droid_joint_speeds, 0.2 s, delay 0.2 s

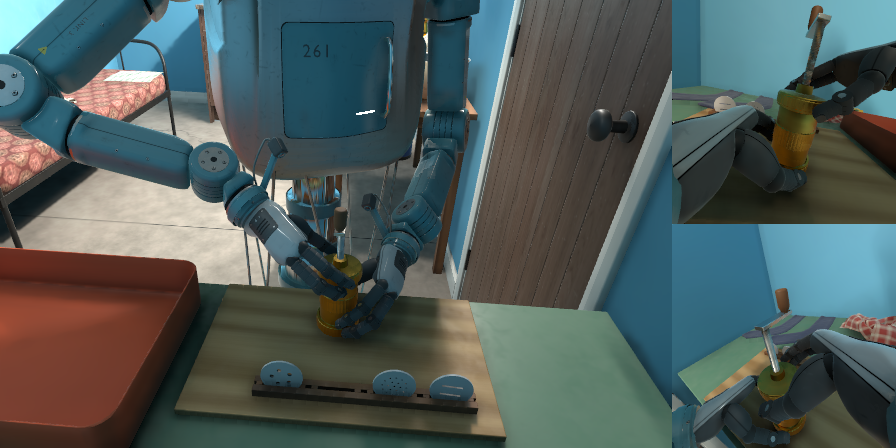R joints 31 56 -74 122 161 33 -46, 396 -97 113, 15 77 -62, 99 -17 3, 68, tips 15 5 124, 21 88 126, 4 88 125. L joints 8 9 -43 84 58 -11 7, 395 -91 28, 3 -85 -53, -98 9 -20, 54, tips 17 -14 124, 21 -82 125, 4 -85 126. Torso joints 339. Base. Camera 881 -296 490, -80 32 -51, 35 93 3

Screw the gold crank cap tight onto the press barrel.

[1.16, -0.28, -0.89, -0.95, -0.51, -1.89, 0.47, 0.30, 0.000, 0.000, 0.000, 0.000, 0.000, 0.000, 0.000, 0.000, 0.000, 0.00, 0.01, -0.01, 0.00, 0.01, 0.01, 0.00, 0.59, 0.000, 0.000, 0.000, 0.000, 0.000, 0.000, 0.000, 0.000, 0.000, 0.001, 0.000, 0.000, 0.00]
